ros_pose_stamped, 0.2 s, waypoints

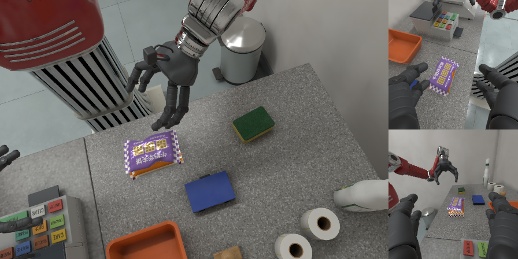R 490 -58 203, -18 98 -7, 98 17 -9, 126, tips 18 -74 147, 18 74 147, -18 74 147, -18 -74 147. L 402 223 188, 21 -71 -67, -96 -28 0, 93, tips 18 55 147, 18 -55 147, -18 -54 147, -18 55 147. Camera 685 270 684, -37 5 -93, 31 95 -8
right_pose: {position: {x: 0.4900, y: -0.0582, z: 0.2035}, orientation: {x: -0.495, y: -0.539, z: -0.413, w: 0.543}}
right_gripper: {position: 0.1261}
right_thumb: {thumb_x: 0.0184, thumb_y: -0.0738, thumb_z: 0.1467}
right_index: {index_x: 0.0184, index_y: 0.0736, index_z: 0.1467}
right_middle: {middle_x: -0.0184, middle_y: 0.0736, middle_z: 0.1467}
right_ring: {ring_x: -0.0184, ring_y: -0.0736, ring_z: 0.1467}
left_pose: {position: {x: 0.4020, y: 0.2229, z: 0.1875}, orientation: {x: 0.731, y: -0.549, z: 0.324, w: 0.244}}
left_gripper: {position: 0.0935}
left_thumb: {thumb_x: 0.0184, thumb_y: 0.0546, thumb_z: 0.1466}
left_index: {index_x: 0.0184, index_y: -0.0549, index_z: 0.1469}
left_middle: {middle_x: -0.0184, middle_y: -0.0545, middle_z: 0.1466}
left_ring: {ring_x: -0.0184, ring_y: 0.0548, ring_z: 0.1466}

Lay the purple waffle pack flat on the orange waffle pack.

finished: true
